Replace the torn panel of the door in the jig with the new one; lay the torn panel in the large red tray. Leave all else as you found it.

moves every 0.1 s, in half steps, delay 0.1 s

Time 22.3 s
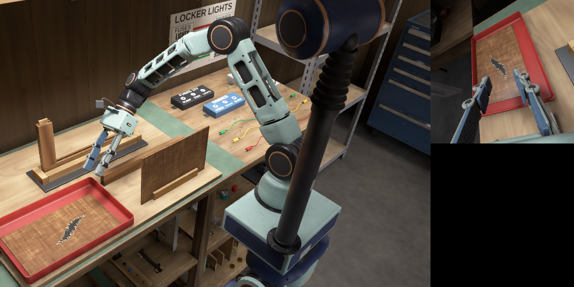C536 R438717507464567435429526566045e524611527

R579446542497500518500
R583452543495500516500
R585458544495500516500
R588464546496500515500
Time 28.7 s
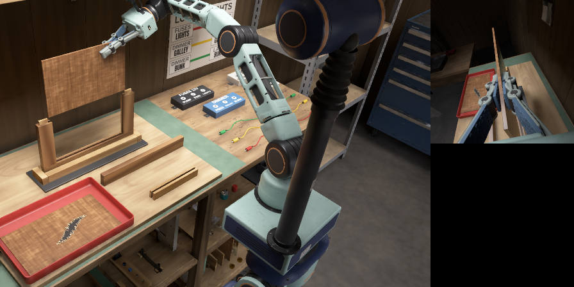C536 R433654571438542434427500568004e533625550

R498518499
R498522499
R499522502
R500520500
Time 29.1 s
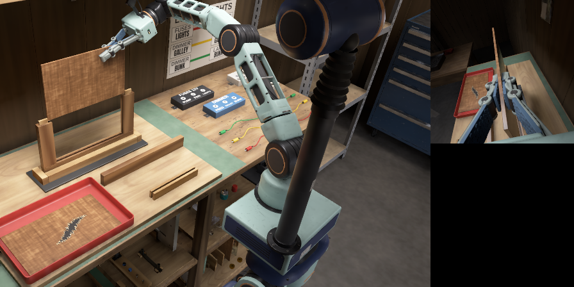C536 R433658571438543435427499569004e533624549

R500516500
R500508500
hold
hold
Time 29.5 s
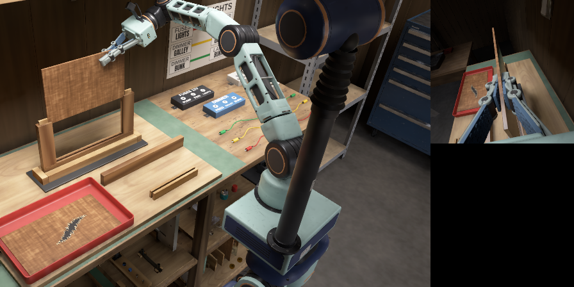C536 R433661571438543434427499569004e533624550

hold
R500514500
R502534501499502502500
R502556501
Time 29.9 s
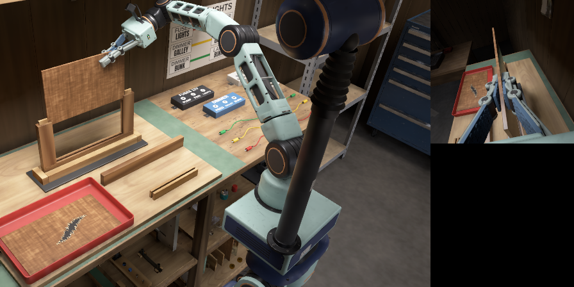C536 R433663570438543435428499569004e533624550

R502572501
R500586500
R499590502
R500584500
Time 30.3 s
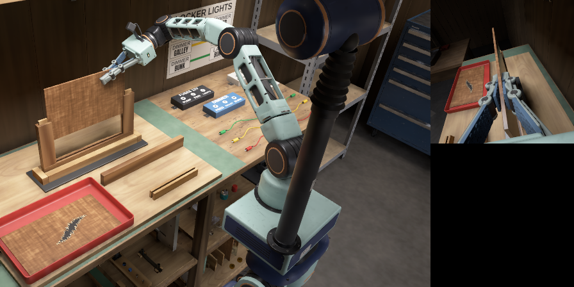C536 R433677571437542435428499569004e533627552

R500582500
R500562500
R502548501
R502532501
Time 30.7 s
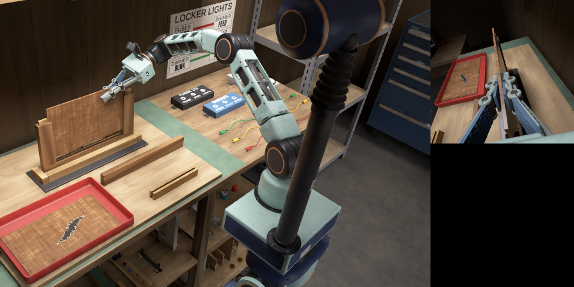C536 R433694571437542435428499569004e531633555

R500526500
R500524500
R500522500
R500512500
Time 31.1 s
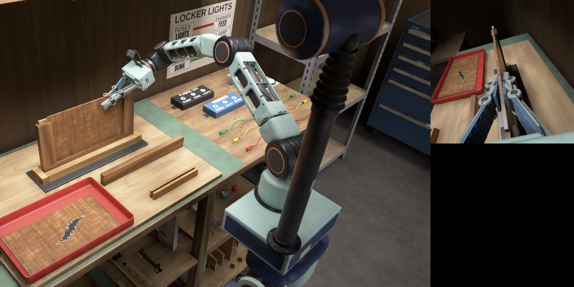C536 R433701571437542435428499569004e531636556

hold
hold
R500502500500500497534
hold
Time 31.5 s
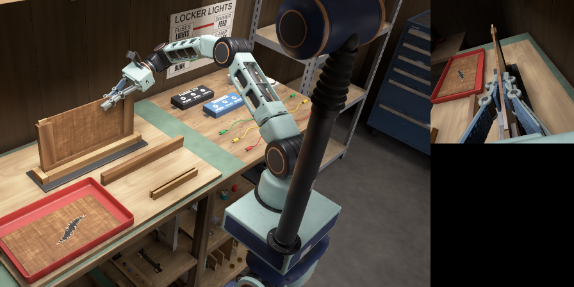C536 R433702571437542435428500569004e531637557

hold
hold
hold
hold
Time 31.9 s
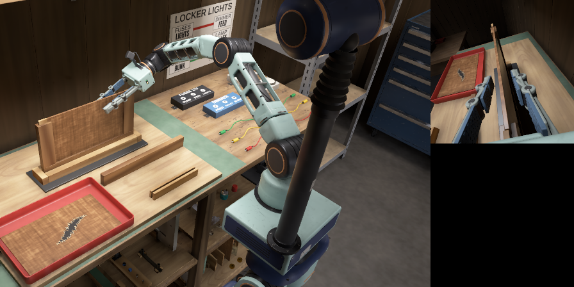C536 R433702571438543435428500569037e530637556

R500492500
R500478500
R500456500
R503436500
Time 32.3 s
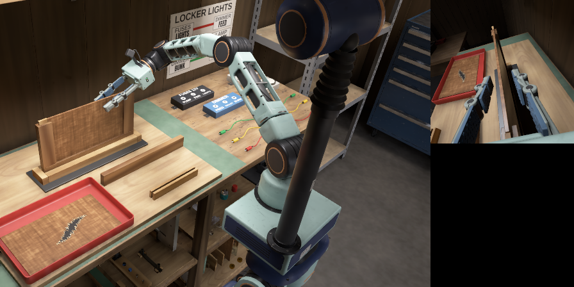C536 R433699571438543435428500569040e531636556

R520438487504500498514
R548456469508500493500
R570482457510500490500
R580510457512500487500
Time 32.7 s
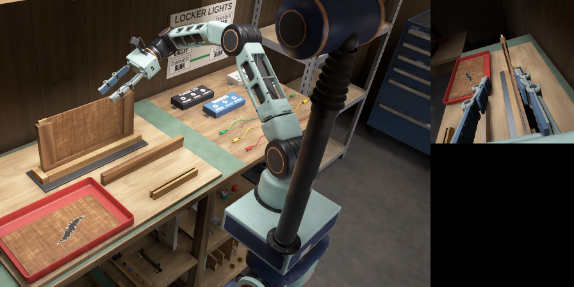C536 R438688568438546436428500569048e535624551

R574540465515498484500
R561566479518498483500
R550584490518498483500
R544590495516498482500
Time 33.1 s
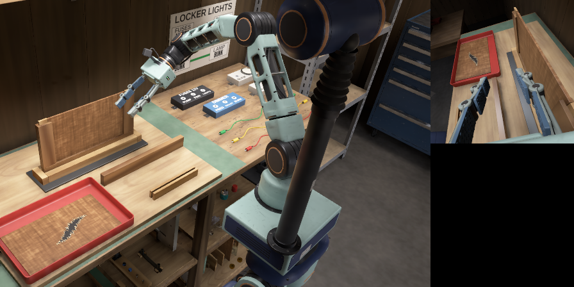C536 R455698560444561443428499570054e542611542

R541592496516498482500
R540592497516498482500
R538588499518498483500
R536578499516500485500
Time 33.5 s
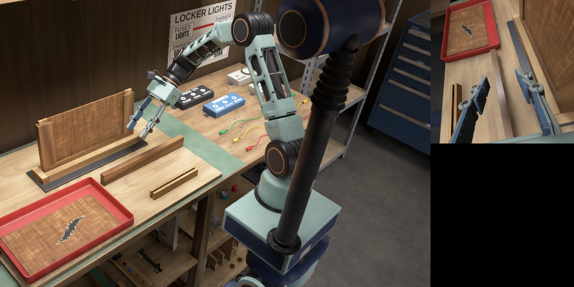C536 R463716559452572449427500569054e540611541

R530564497512500487500
R521546498509500492500
R512528501506500495500
R506512499
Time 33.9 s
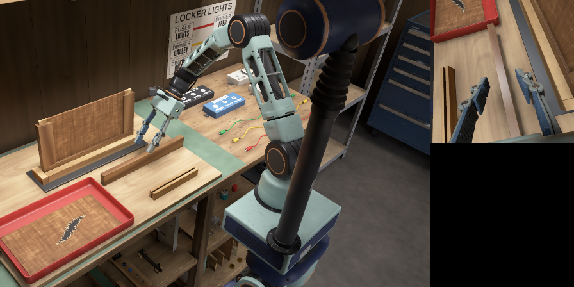C536 R470730559459580457427500569054e538612541

hold
hold
hold
R499516502
R500534503500498500500
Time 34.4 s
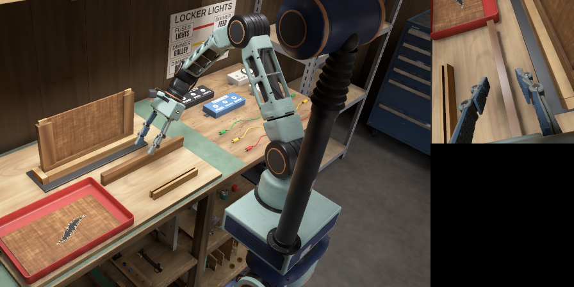C536 R470731559460581457427500569054e538612541

R502550501
R500556500
R500554500
R500540500
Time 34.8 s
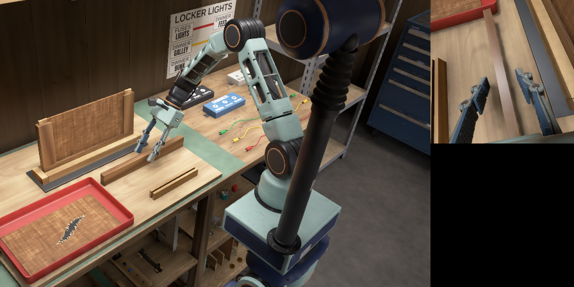C536 R470741559460581457426500568054e535618545

R500520500
R500506500
hold
R500502500500500500460
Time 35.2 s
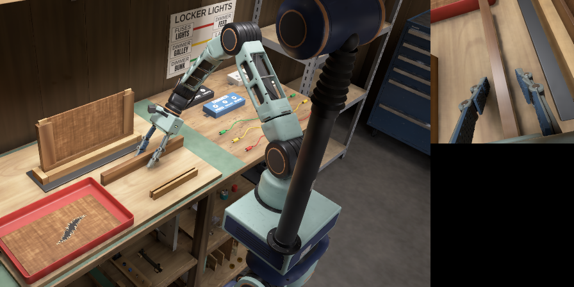C536 R470746559460581457426500568054e534621548

R500502500500500500460
R500502500500500500490
R500502500500500500460
R498502499500500500490
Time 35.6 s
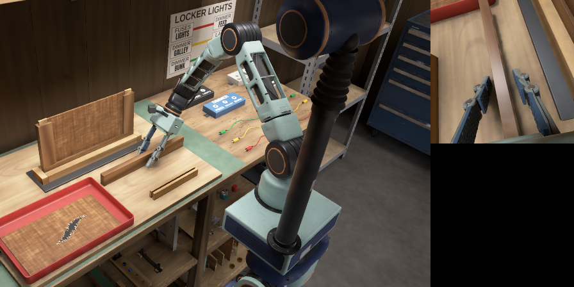C536 R470746559460581457426500568044e534621548

R498502499500500500490
R498502499500500500461
hold
hold
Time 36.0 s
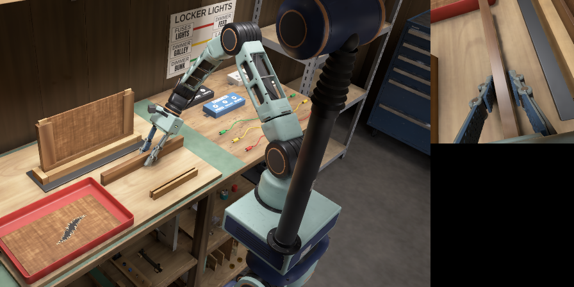C536 R470746559460581457427500568029e534621548

hold
hold
hold
R500492500
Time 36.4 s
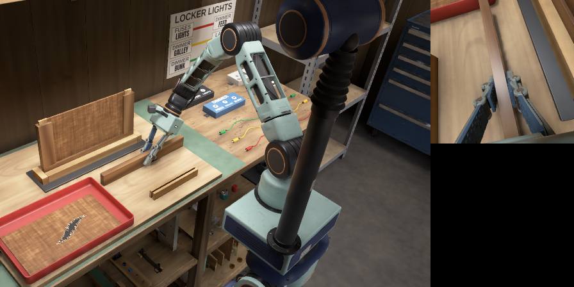C536 R470746559460581457427500568018e534621548

R500474500
R498448499
R494424498
R481410496
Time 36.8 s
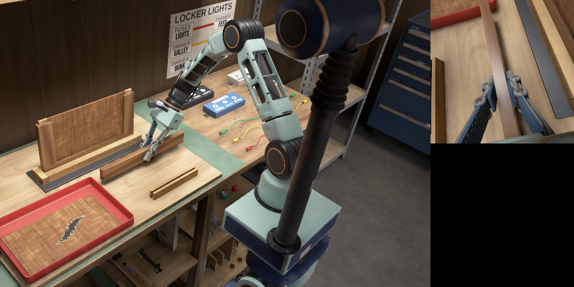C536 R470741559460581457427500568018e535618545

R463408492
R448408489
R441410485
R438414486
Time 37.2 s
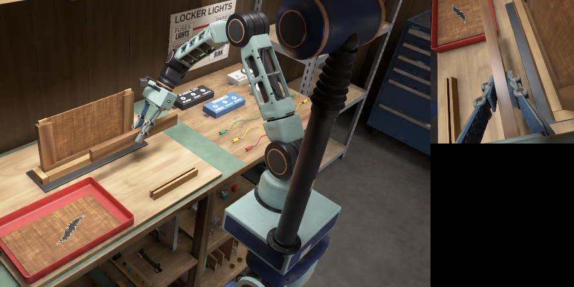C536 R461719557460581457427500568018e536609536

R438414486
R438414486
R438414486
R434418491
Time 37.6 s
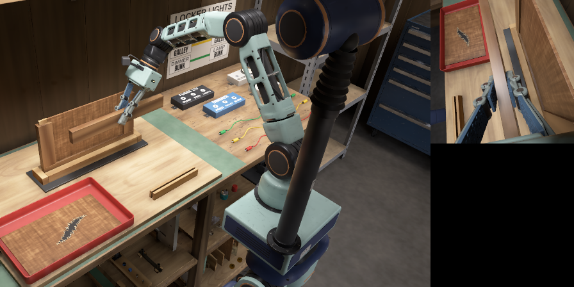C536 R447700554460581457427500568018e534606530

R428424496
R423446512
R420476530
R434504535
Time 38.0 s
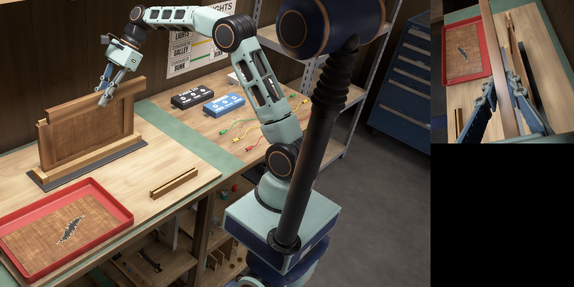C536 R433686554460581457427500568018e527610529

R456514529
R478512516
R491504506
hold
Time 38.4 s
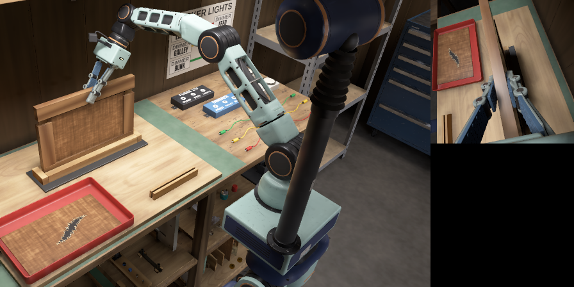C536 R423689560460581457427500568018e519622535

hold
hold
R500504500500500497500
R500510500
R498514499
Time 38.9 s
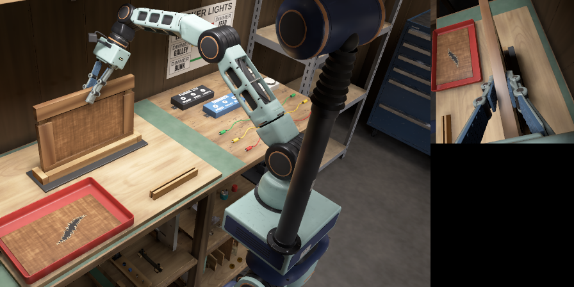C536 R423688560460581457427500568018e518622535

R500516500
R500518500
R500518500
R501512498
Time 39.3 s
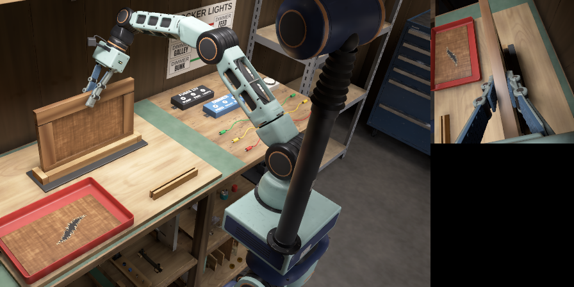C536 R422692560461581457427501568018e518623535

hold
hold
hold
R500506500498500499531
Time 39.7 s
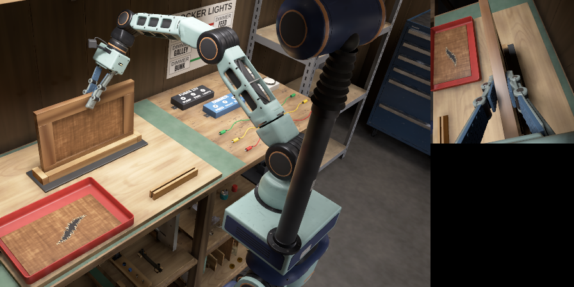C536 R422693560460581457427500568018e518623535

hold
hold
hold
hold
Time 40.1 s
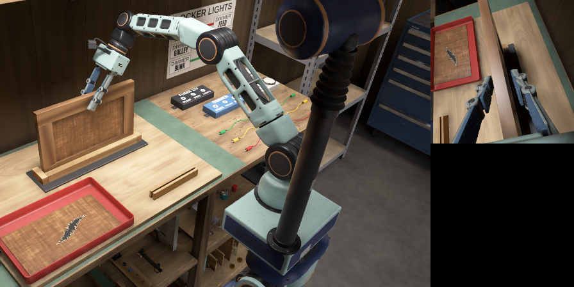C536 R422694560460581456427501568044e518624536

hold
R500498500
R500486500
R500470500
R503448500
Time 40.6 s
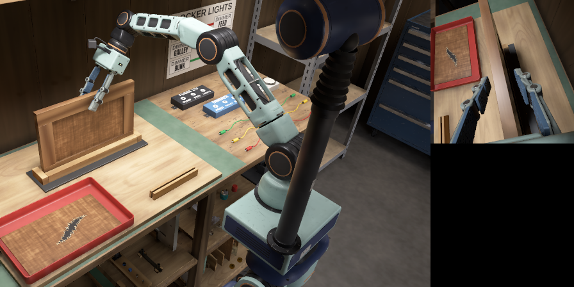C536 R422693560460581456427501568049e518623535

R508434496500500500540
R536448479500500500540
R563472463500500500540
R579488455500500500540
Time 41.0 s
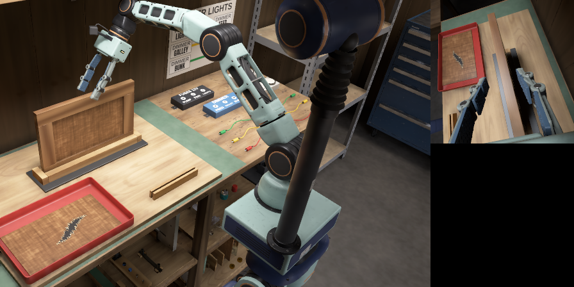C536 R426681558460581457427501568063e521617533

R586496452500500500540
R583500453500500500540
R582500451500498497534
R577500455500498497500
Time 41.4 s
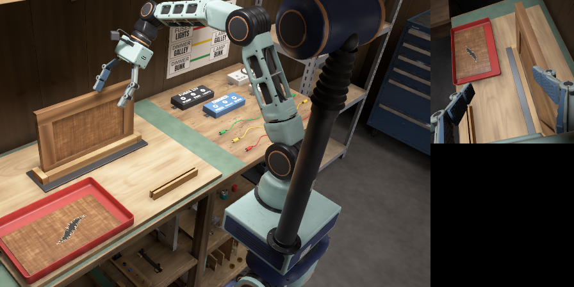C536 R443680548459581457428500569118e537601522

R567500461
R550500470
R534500481
R516500492
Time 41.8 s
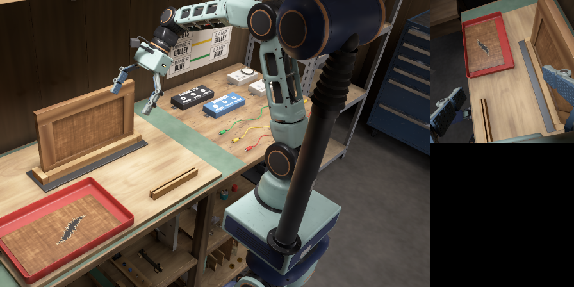C536 R457680540459581457427500569138e548593514

R504500498
hold
hold
hold
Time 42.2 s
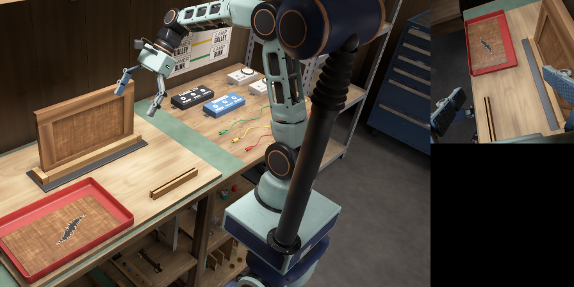C536 R460680538460581457427501568138e549592513

hold
hold
hold
hold
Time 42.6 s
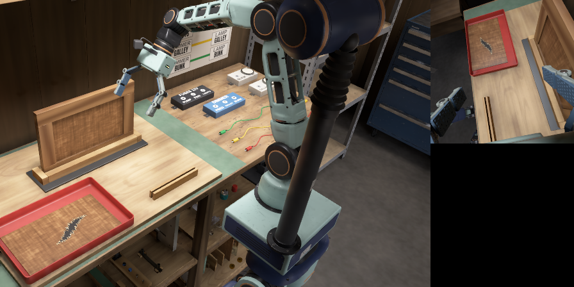C536 R460680538460581457427501568138e549592513

hold
hold
hold
hold
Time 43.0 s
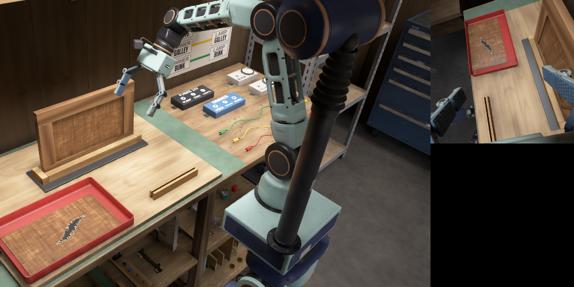C536 R460680538460581457427501568138e549592513

done
